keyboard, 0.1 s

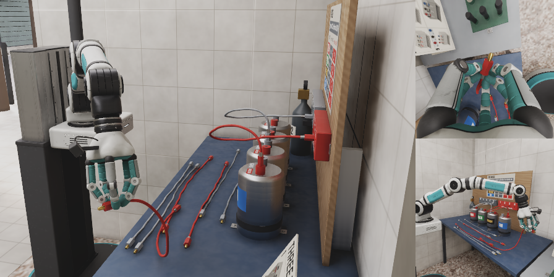R -193 381 776, 12 94 -33, -13 34 93, 12, tips 0 -19 146, 15 3 144, 3 8 141, -6 13 144, -13 -7 144. Base. Camera 635, 0 29 96, 100 0 0

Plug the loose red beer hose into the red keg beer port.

> a2 f16 w7 i1 j1 x12
